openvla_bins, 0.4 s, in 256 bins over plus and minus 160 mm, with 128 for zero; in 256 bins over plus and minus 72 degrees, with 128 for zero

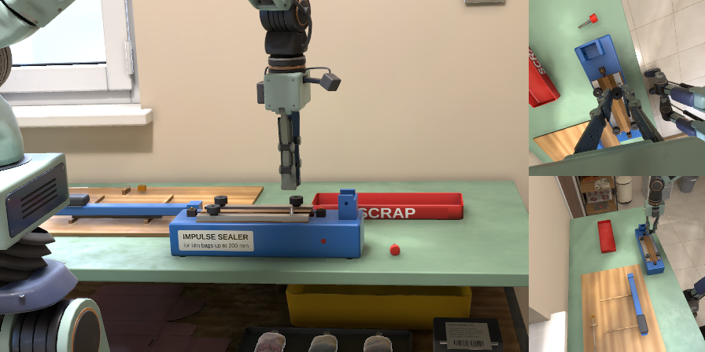R 46 -1 1530, 4 97 24, -25 24 -94, 22. Base. Camera 504, -5 -97 -23

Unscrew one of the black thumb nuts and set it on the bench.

133 123 172 131 198 145 27 128 128 128
